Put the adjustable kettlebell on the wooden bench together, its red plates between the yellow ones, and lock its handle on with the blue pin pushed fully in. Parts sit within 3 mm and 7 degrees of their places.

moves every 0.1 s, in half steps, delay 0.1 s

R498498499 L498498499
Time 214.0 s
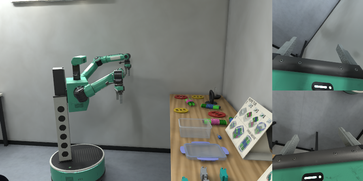C513 R465622690501600500469500595110e459581781 L474606911499600499469501595110e385565933

R498496501 L498496499
R498492501e501496502 L498490499e506494498
R498484499e501486502 L498482499e506486498
R498474499e502478501 L498474499e506476498
R498468499e501472502 L498468501e506470498
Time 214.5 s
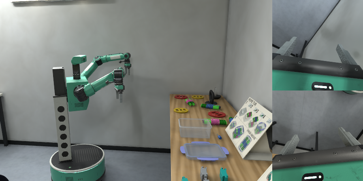C513 R465620690501600500469500595110e459579781 L474603911499600499469501595110e385563933

R498460501e501466502 L498460501e506464498
R498454501e501460502 L498452499e505460497
R498446499e498456501 L498446499e505456497
R498448499e500456500 L496446499e505458497
R498452499e501460502 L496450499e505460497
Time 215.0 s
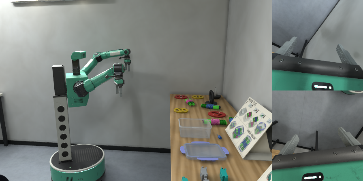C513 R465608690501600500469500595110e459569781 L474591911499600499469501595110e385553933

R498456501e501462502 L498456501e505462497
R498460501e501464502 L500462500e506464498
R498460499e501464502 L498460501e506462498
R498460499e502464501 L498460499e506462498
R498458499e501462502 L498458499e506462498
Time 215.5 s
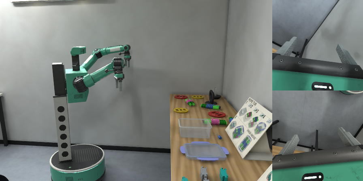C513 R465596690500600500469500595110e459557781 L474580911499600499469501595110e385541933

R498458501e501462502 L498458499e506462498
R498456501e501462502 L498456501e505460497
R498458499e501462502 L498458501e506462498
R498456499e501462502 L498456499e506460498
R498458499e502462501 L496456499e506460498
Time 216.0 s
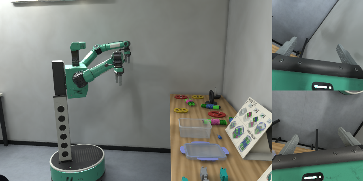C513 R465585690501600500469500595110e459546781 L474569911499600499469501595110e385530933

R498456499e501460502 L496454499e505460497
R498458499e501462502 L498458499e505462497
R498458501e501464502 L498460499e508462498
R498458501e501464502 L498458499e506462498
R498458501e501464502 L498458501e506462498
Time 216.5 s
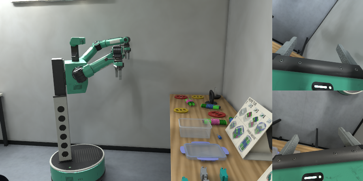C513 R465574691501600500469500595110e459535781 L474557911499600499469501595110e385519933

R498458499e501462502 L498456501e506462498
R498458499e501462502 L498456499e506460498
R498458499e501462502 L498458499e506460498
R496456499e501462502 L496456499e505460497
R496458499e501462502 L496458499e506462498
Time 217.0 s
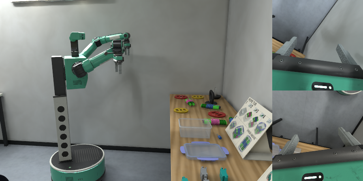C513 R465562690501600500469500595110e459523781 L474546911499600499469501595110e385507933

R498458501e501464502 L498458499e506462498
R498458501e501462502 L498458501e508462498
R498458499e501462502 L498458501e508462498
R498456499e501462502 L498456499e506460498
R498458499e502464501 L496458499e506460498
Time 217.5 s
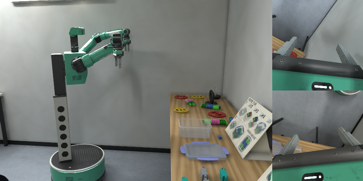C513 R465551690501600500469500595110e459512781 L474535911499600499469501595110e385496933

R498466499e503466503 L496464499e506462498
R498474499e503472503 L498472499e506468500
R498482501e503482503 L498482499e506480498
R498490501 L498490499
hold
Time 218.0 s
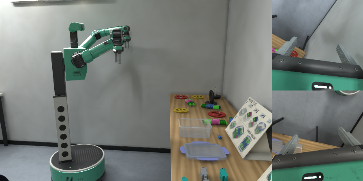C513 R465544690501600500469500595110e460503781 L474528911499600499469500595110e385487933

hold
hold
hold
B502500498
B506500495
B510499492
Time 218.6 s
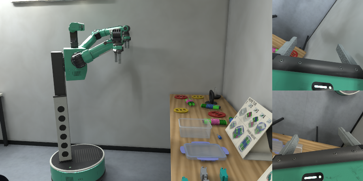C513 R465544690501600500470500595110e460503781 L475527911499600499470501595110e385486933

B514499489
B518499486
B522498483
B526498479
B530498476
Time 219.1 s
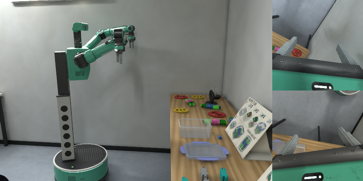C513 R469544686501600500475500597110e467503777 L490528906499600499474501597110e400487933

B533497474
B537497471
B540497469
B543496466
B546495464
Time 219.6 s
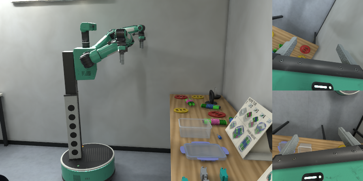C513 R475544677501600500485500599110e482503768 L519527893499600499485501599110e431486929

B548496462
B550496460
R496498499 B552495458
B554494457
L498498499 B555495456
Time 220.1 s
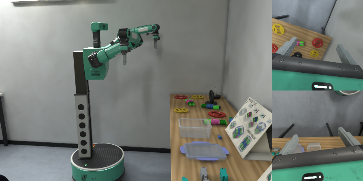C513 R481543662501600499500501600110e501503752 L558527870499600499500501600110e475486919

B556495456
B557494455
B558494454
B558494454
B558494454
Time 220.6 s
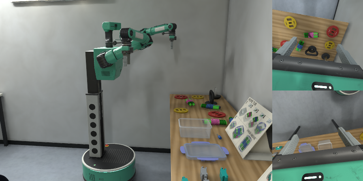C513 R486544645500600499518500598110e521503730 L597527836499600500517501598110e523486900

B557494454
B557495455
B555495456
B554495456
B553495458
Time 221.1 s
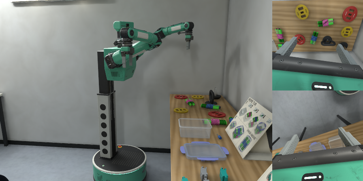C513 R487544628500600499534500594110e537503705 L629527797499600500534501594110e568486872

B551495460
B549495461
B547495463
B544496465
B541497467
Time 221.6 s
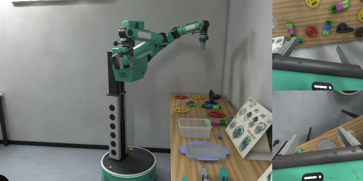C513 R486544612500600499548500588110e547503681 L652528758499600500547500588110e603486841

B538497470
B535497473
B531497475
B527498478
B524498481
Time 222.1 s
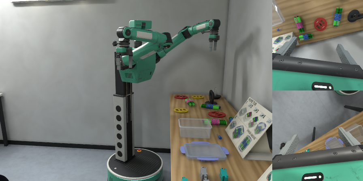C513 R484544601500600499557500582110e552502663 L664528729499600500557501582110e625486816

B520499484
B516499487
B512499491
B508499494
hold
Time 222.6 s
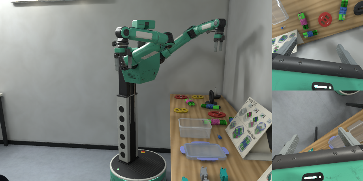C513 R483544596500600499561500579110e553502653 L669527715499600500561500580110e635486802

hold
hold
hold
hold
hold
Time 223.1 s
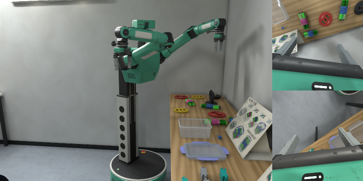C513 R482543596500600499561500579110e553503653 L669527715499600500561501579110e636486800

hold
hold
hold
L490494509503508503460
L479496516506516507460
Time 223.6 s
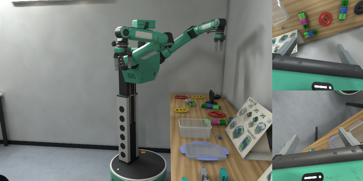C513 R482544596500600499561500579110e553503653 L669527715499600500561500579110e636486800

L459512532509522510462
L440530547512526513500e506510530
L430544556513526511500e506512540
L428554558513522509500e509516543
L430564556511520510500e511520541
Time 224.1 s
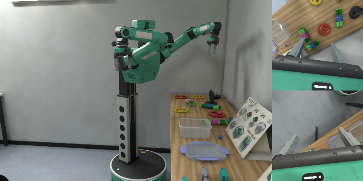C513 R482544596500600499561500579110e553503653 L655534725491599511577500564070e637488807

L433570553508518508500e510524537
L436572548508516506500e511526532
L438574547510514506500e511526526
L440576547510514506500e512526522
L442578546508514506500e513528517
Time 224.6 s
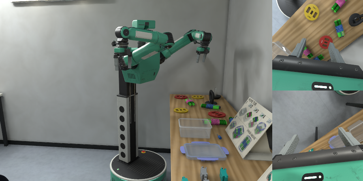C513 R482544596500600499561500579110e553503653 L638554738488597521586500551063e640494818

L445580543508514506500e514528513
L447582541507512504500e514528505
L450584538507512504500e515528500
L454584537507512504500e515530494
L455586535507512502500e517532487
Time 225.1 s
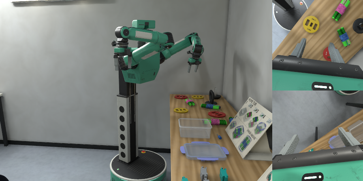C513 R482544596500600499561500579110e554503653 L624577749487595530592500539063e643501822

L457590534507512502500e520534480
L461592531507512502500e525552479
L462594529507512502500e529568478
L467596525505510503500e525564471
L469596525505510503500e523568469
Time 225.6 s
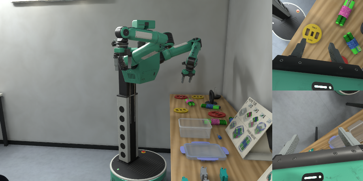C513 R482544596500600499561500579110e553503653 L613602758489592538596500529063e649514818

L473598522507512502500e522578467
L476598521506512500500e517580464
L479600516506510500500e517586471
L481600515504510501500e510586468
L485600512504510501500e508578467
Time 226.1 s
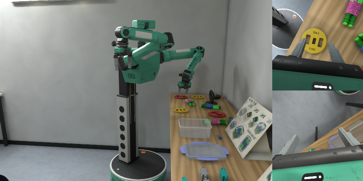C513 R482544596500600499561500579110e553503653 L607630763491589545598500519063e654534809

L490594509504510501500e500588477
L493580506504508501500
L495566505502506501500
L497550503502504499500
L499536502502504499500
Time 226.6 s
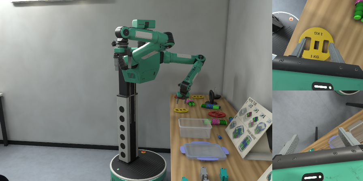C513 R482544596500600499561500579110e554502652 L605652765494587549599501512063e654554802

L498518501
hold
hold
hold
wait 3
L499496502
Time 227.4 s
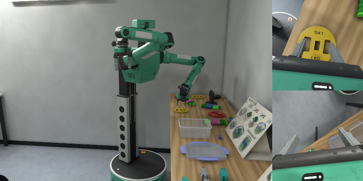C513 R482544596500600499561500579110e554502653 L605656765494587550599501510063e654557800

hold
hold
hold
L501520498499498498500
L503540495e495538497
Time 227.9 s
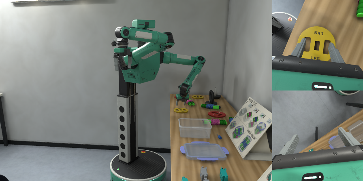C513 R482544596500600499561500579110e554502652 L605656765494587550599500511063e654557800

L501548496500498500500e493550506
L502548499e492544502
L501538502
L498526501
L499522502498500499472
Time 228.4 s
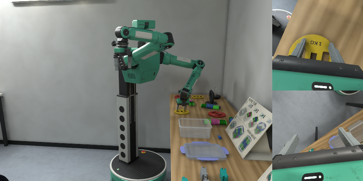C513 R482544596500600499561500579110e553503653 L606666764494586550599500512062e652566800

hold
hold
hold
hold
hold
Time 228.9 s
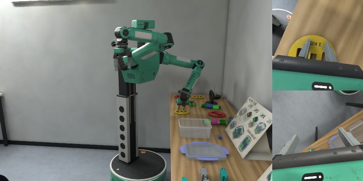C513 R482544596500600500561500579110e554503653 L606666763494587550599500512038e652567799

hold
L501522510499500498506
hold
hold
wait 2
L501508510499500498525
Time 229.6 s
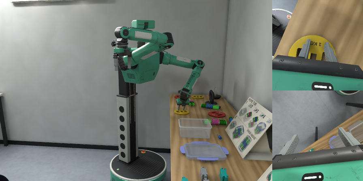C513 R482544596500600499561500579110e554503653 L606666763494587550599500512038e652567799

L501492510
L503474512
L501456510
L498456509
L498466507
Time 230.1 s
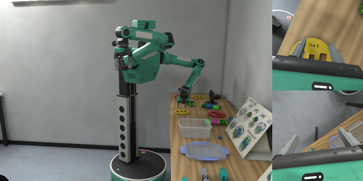C513 R482543596500600499561500579110e553503653 L606660765494587549599500512063e653564802

L501482502500498500500
L501494502
L501500502500500500500
hold
hold
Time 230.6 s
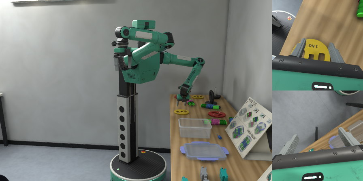C513 R482544596500600499561500579110e553503653 L606657765494587549599500512063e653561804

hold
L495494481
L493490458500502500500
L494494448
L495500450500502500500e496502445
L494506462
L496510476500502500500
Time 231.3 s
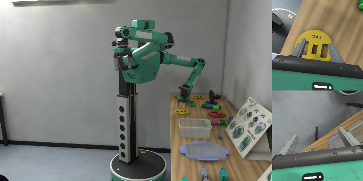C513 R482544596500600499561500579110e554503653 L605656755495587550599500511063e653562795

L497508490
hold
hold
hold
L500516500
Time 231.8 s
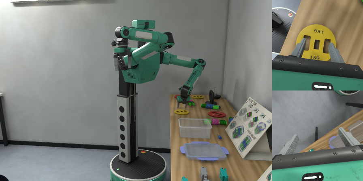C513 R482544596500600499561500579110e554503653 L605657752495587550600500510063e652563791

L501534502
L501542502
L501540502
L500532500
L498522501
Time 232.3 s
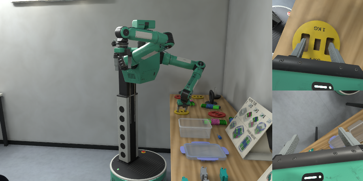C513 R482544596500600499561500579110e553503653 L606667752495587550600500510063e651568789

hold
hold
L499498502500498500471
hold
hold
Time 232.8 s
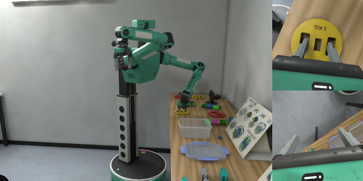C513 R482544596500600499561500579110e553503653 L605669752495587550599500511048e651570789

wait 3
L501482502
L503460505
L511434511e514452523
L522414521
L536412534500504500500
